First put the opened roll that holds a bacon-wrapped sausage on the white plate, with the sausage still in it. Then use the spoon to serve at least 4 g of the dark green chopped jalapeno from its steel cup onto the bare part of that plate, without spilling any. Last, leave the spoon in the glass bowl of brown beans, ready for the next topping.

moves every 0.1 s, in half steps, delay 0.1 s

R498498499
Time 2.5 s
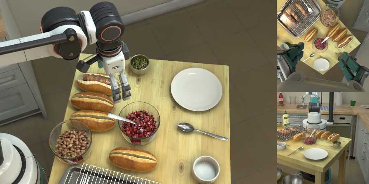C558 R479725396500600500464500593120e364653355

R502502494500496500500
R511512486500488500500
R523522480500478500500
R533532475500470500497
R538538469500466500500
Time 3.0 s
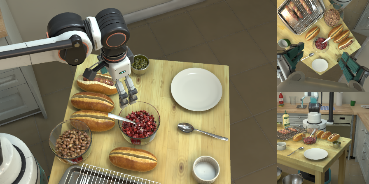C558 R483729393500600500452500588118e367653357

R539540467501464498500
R538538469501462498500
R537538470498464499500
R533536478498464499500
R530536485500464500497
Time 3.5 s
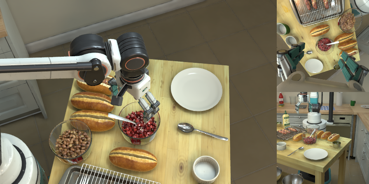C558 R494740385500600500425500566117e377652360

R525536492500464500500
R521534499498464499496
R517532508498464499500
R512530517501464498500
R506530525501464498500
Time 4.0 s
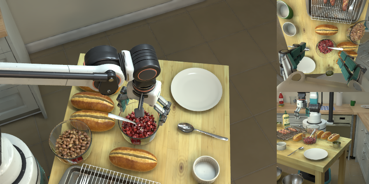C558 R500751386499600500406499535113e387653362

R502530532500464500500
R498528542500464500500
R495526547500464500496
R492526552500464500500
R491526557501464498500
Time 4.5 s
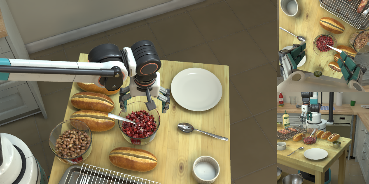C558 R501760397499600500400499500110e393654364

R489526555501464498500
R485526554500464500500
R485524554502464501500
R483524553502464501497
R480522551502464501500
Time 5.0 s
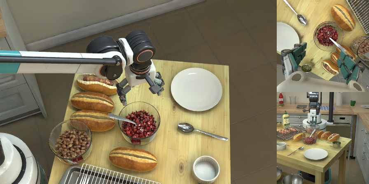C558 R497768413500600500406500465109e398655369

R477522548503464500496
R474522548501464498500
R470520547500464500500
R467518545502464501500
R462518541502464501500
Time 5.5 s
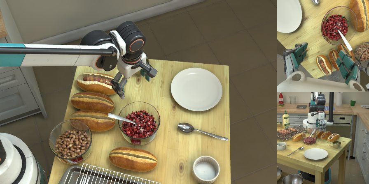C558 R490774427500600499424500435105e400656373

R459518539502464501500
R454516538500464500497
R451516535500464500500
R448516536502464501496
R450514534502464501500
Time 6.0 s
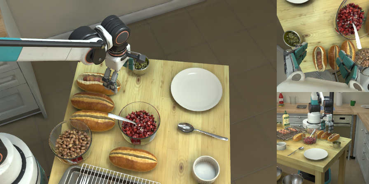C558 R478780438500600499452499412101e399656377

R451514533502464501500
R459512526502470501500
R471506518502480501500
R483502509502490501500
R493500502
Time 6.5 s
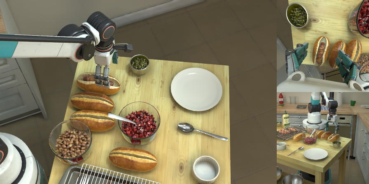C558 R467784446500600500477499403101e397656379

hold
R500498497500500500500
R498496496500500500497
R493502499
R485510503501498498491
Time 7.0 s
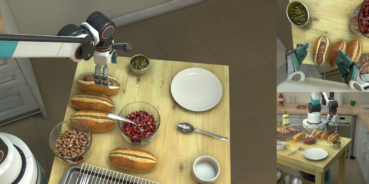C558 R467784446499600500478500402101e397656379

R470522509
R456534513500498500500
R459542513
R470544509500498500500
R482540503
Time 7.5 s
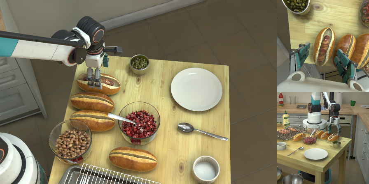C558 R458794450500600500480500402092e398657383

R493532499502500501497
R498526499
R500524497
R498522496
R498518496
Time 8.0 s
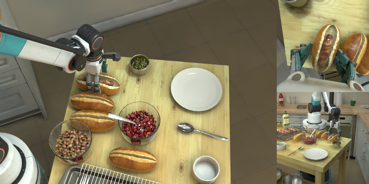C558 R456803450500600500480500402089e403660389

R498512499
hold
hold
R500498497500500500471
hold
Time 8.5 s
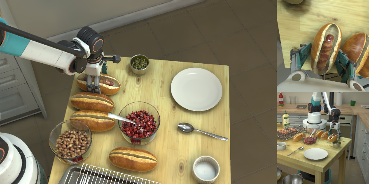C558 R456805450500600500480500402089e404661391

hold
hold
hold
hold
R498484499
R501464498
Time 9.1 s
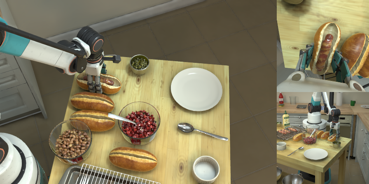C558 R456805450500600500480499402061e405661391

R505442497
R516426492
R544430487501504498500
R576446482501506498500
R596464482500510500500
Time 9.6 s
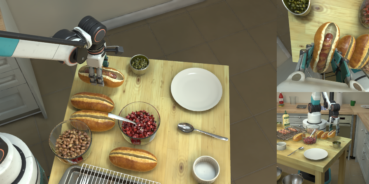C558 R461790449500600500479500402061e398657382

R601476486500512500500
R600484490500514500500
R600490493500516497500
R602494494500516497500
R602498497501518498500
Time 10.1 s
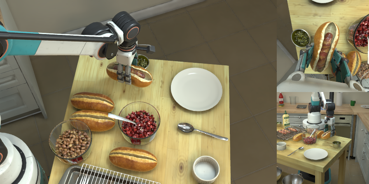C558 R489784446499600500467500406061e410661385

R604498498501518498500
R604498498498518499500
R601498499498518499500
R601498499500518497500
R602498497500518497500
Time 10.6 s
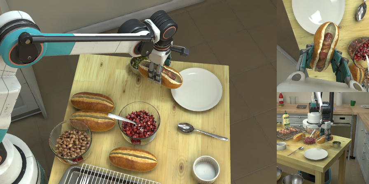C558 R518785447499600500452499412061e427671391

R602498497501518498500
R602498500501518498500
R601500499500518497500
R591506498500516497500
R575510499502512497500
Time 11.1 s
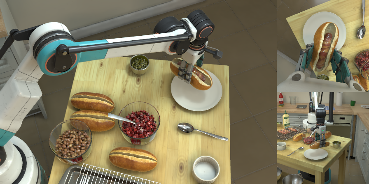C558 R547785447499600499437499422061e445686395

R542518498502508497500
R513522500
R500512500
hold
hold
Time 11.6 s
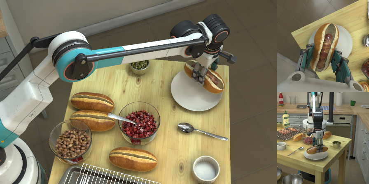C558 R558790447500600500432500426061e452695396

hold
hold
R497496498
R495494496
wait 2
R500496497
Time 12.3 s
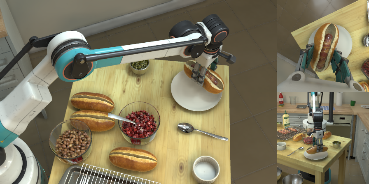C558 R557790447500600500432500426061e452694396

hold
R500504497
R498518499
R498532499
R498538499
R500536497
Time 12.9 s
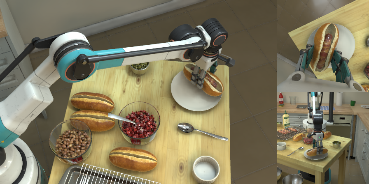C558 R557796447500600500432500426061e453696397

R500526497
R498512496
R497502498
hold
hold
hold
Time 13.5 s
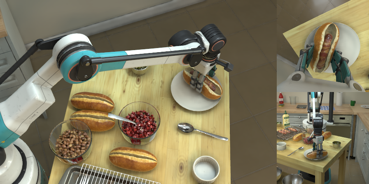C558 R557801447500600500432500426061e455699397

R500498497500500500533
hold
hold
hold
hold
R498496499
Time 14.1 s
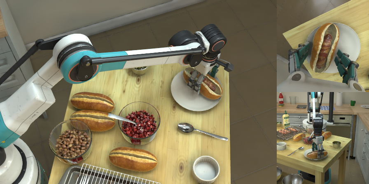C558 R558801447500600500432500426094e455699397

hold
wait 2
R498480496
R498460496
R498436496
R500422487500498500491
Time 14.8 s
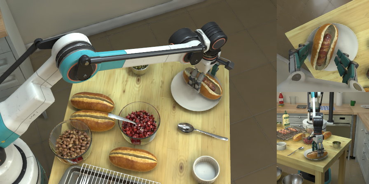C558 R558797447500600500432500426094e454697397

R504432457500490500500
R508450422500482500480
R511474399500478500500
R511492393500476500488
R511500393500474500500
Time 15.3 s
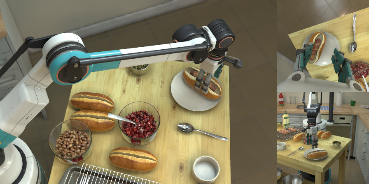C558 R559783433500600500442500419074e450689389

R511500393500474500489
R509498392500476500500
R510500395500476500492
R509506405499478502500
R507512421497482500500
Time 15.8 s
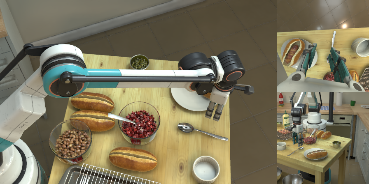C558 R563783403500600501463501407045e450685377

R503520454498490499500
R500522484
R498514499
hold
hold
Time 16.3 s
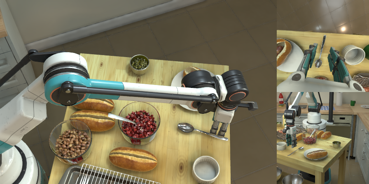C558 R565789392500600500471500404046e452686373

hold
hold
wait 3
R496512502500498500490
R495530503500498500481
R495548503
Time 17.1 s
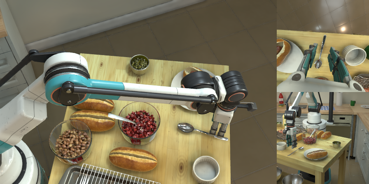C558 R564791393500600500472500404044e453687373

R493558502
R494550501
R497534500
R497522500
R498516499
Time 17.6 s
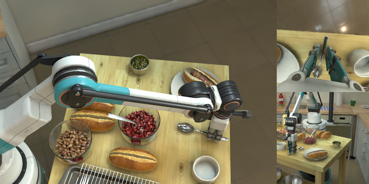C558 R564804393500600500472500404027e456691374

R498508499
hold
R497498500500500500490
R497498500500500500490
R497498500500500500490
hold
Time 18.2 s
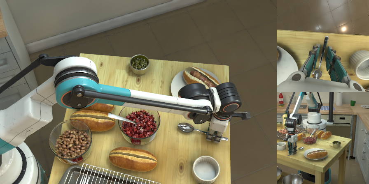C558 R564806393500600500472500404026e457692374

R498498499500500500484
hold
hold
hold
hold
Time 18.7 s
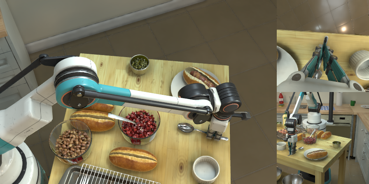C558 R564806393500600500472500404011e457692374

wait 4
R498496499
hold
hold
hold
R498480499
R497460500
R492438504500502497500
R486422514498504493500
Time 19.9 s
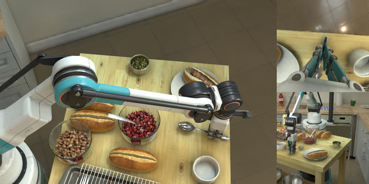C558 R564802393500600500472500404011e456691374

R468422536495508483500
R454432558490512474500
R442444569488514470500
R439452574488514470500
R436456574487514472500
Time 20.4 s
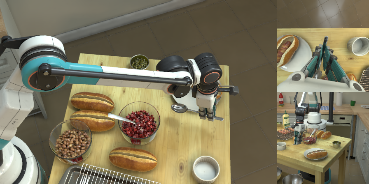C558 R554784404517598493463500407011e438674378

R436456574487514472500
R436458574486514473500
R434460573486514473500
R436462574484514475500
R436464574484514475500
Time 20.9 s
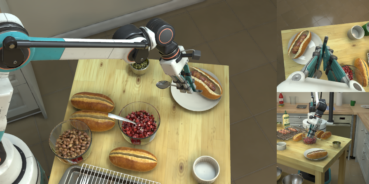C558 R536773425542588477451500413011e418665385

R434466576483514476500
R433468574485512478500
R434470576483512479500
R437472573483514479500
R444476570484512482500
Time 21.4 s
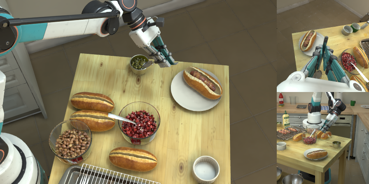C558 R518764446557571458441500419011e410665395

R451484561487510484500
R466498539490508490500
R483510518494504495500
R495508503
hold
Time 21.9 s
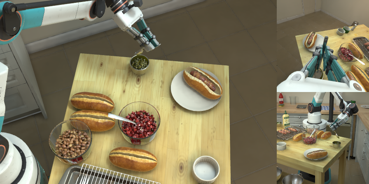C558 R506762461562558446434500425011e409670407

hold
hold
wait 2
R501498496
hold
hold
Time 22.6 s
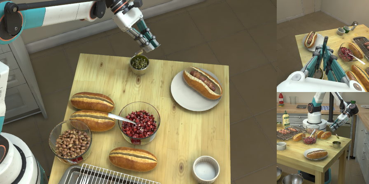C558 R507762461561558446434500425011e409670408

R498496496
hold
R498496496497500498500
R497498498493500492500
R497500500488500486500
R494502501482502478500
R493506502477502474500
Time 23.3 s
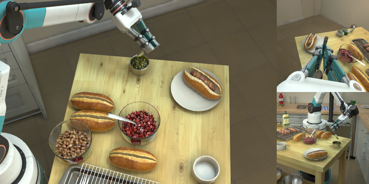C558 R506762461565551444434500425011e410672410

R492510504477500474500
R490514503479500478500
R490520503485500483500
R493524499492502491500
R497526498
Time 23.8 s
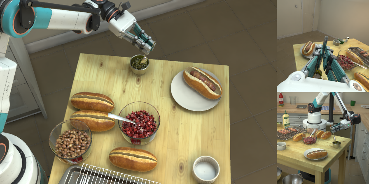C558 R505767462573524436434500425011e412681422

R500522497503500502500
R501518496508500506500
R503514493510500510500
R507514491512500514500
R510516487515500517500
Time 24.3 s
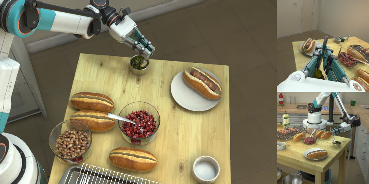C558 R505773462572528436434500425011e414683424

R511516486518500519500
R511516486519498521500
R511516486521500522500
R511518486521500522500
R510516487519500521500
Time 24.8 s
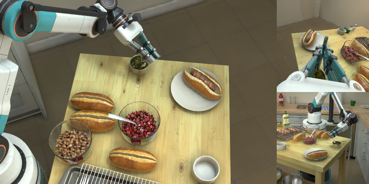C558 R508779459564551443434500425011e415678417

R507516491519500521500
R506518489519500521500
R507516488521498519500
R510514487521498519500
R510510487519500521500
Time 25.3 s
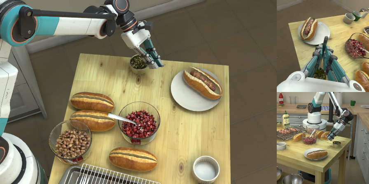C558 R511784456552572454434500425011e417674409

R510508487518500519500
R511504486516500518500
R511500486516500518500
R510500487516500515500
R510502485516500515500
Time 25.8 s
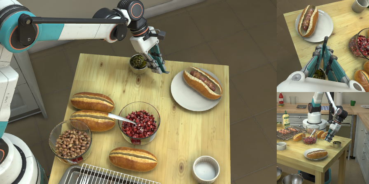C558 R514787453537587467434500425011e420672402

R508504486515500517500
R510504487515500517500
R512506489516500518500
R509508489519500521500
R507508488519500521500
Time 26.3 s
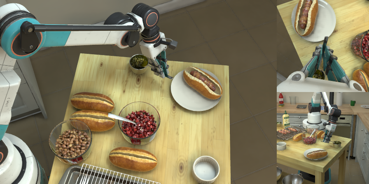C558 R517789451521596481434500425011e423672398

R506510489519500521500
R506508492519500521500
R505506494519500521500
R501504496516500518500
R498502496514500514500
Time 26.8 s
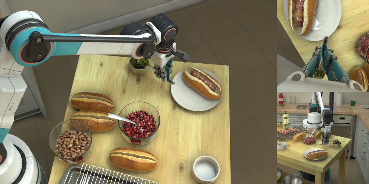C558 R519792449501600498434500425011e430674394

R497500498509500507500
hold
R500496497502500501500
R500496497
hold
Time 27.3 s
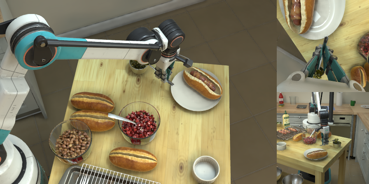C558 R519793449494600505434500425011e432675392

hold
R506500492502500504500
R514504486507500508500
R525508479510500510500
R530506472508500509500
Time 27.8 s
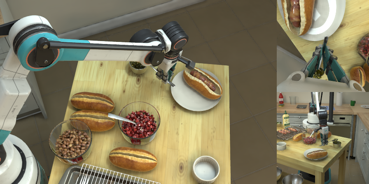C558 R521794448491599507434500425011e435676392

R540502466505502507500
R548500459503502502500
R553500456
R556500452
R559498452
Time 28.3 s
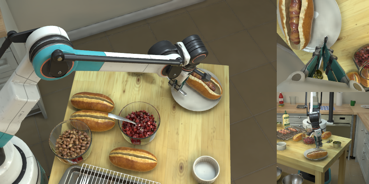C558 R533796439486598512433500425011e443682388

R557498454500502500500
R556500452
R556498452
R557498454498500496500
R557500454495502493500
